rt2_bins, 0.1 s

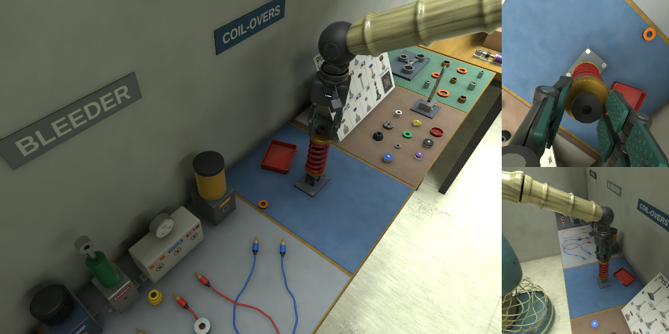R 771 -233 228, 0 0 -100, 89 45 0, 40. Camera 429 372 818, 48 -47 -74, -71 -70 -1

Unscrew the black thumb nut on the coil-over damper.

0 128 128 128 128 128 88 163
